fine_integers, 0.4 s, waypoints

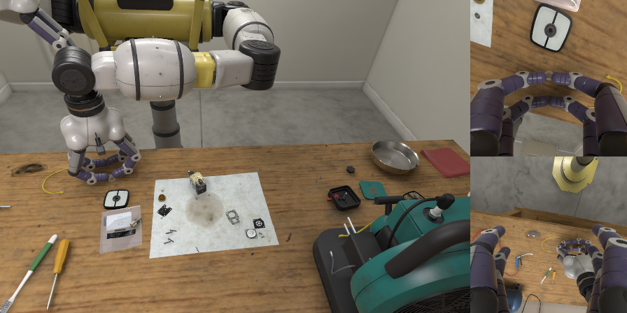R 549 -238 1170, 0 0 -100, -21 98 0, 202, tips 29 -117 235, 29 116 235, -29 116 235, -29 -116 235. L 678 -70 904, -3 -1 -100, 38 -92 0, 9, tips 29 17 210, 29 -17 211, -29 -11 208, -29 11 208. Camera 1317 226 1561, -73 10 -68, 8 100 5
54902,-23830,117010,-3354,31231,6,20170,2947,-11659,23465,2948,11637,23472,-2948,11637,23472,-2948,-11636,23472,67795,-7004,90356,30751,6118,-463,870,2949,1741,21025,2948,-1689,21073,-2948,-1127,20784,-2948,1136,20772

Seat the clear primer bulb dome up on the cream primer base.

54912,-23827,117011,-3355,31233,5,20170,2947,-11659,23465,2948,11634,23473,-2948,11634,23473,-2948,-11634,23473,67795,-6308,96339,30752,6121,-491,0,2949,1327,20830,2948,-944,20704,-2948,-975,20721,-2948,984,20709
